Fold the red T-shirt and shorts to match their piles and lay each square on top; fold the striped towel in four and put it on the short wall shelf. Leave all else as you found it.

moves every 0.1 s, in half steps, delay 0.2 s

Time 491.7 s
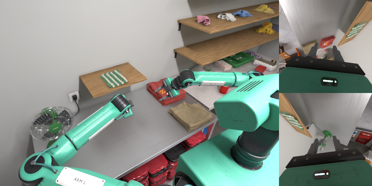C538 R525669456435573521543559432050e654635444 L479670427508573568456441568050e419638316

hold
hold
hold
hold
hold
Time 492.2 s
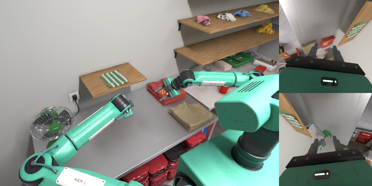C538 R525669457435573521543559432050e654635444 L479671428508573568456441568050e419638316

hold
hold
hold
hold
hold
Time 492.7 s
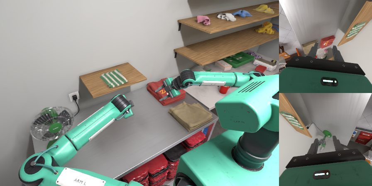C538 R525669456435573521543559432050e654635444 L479670427508573568456441568050e419638316

hold
hold
hold
hold
hold
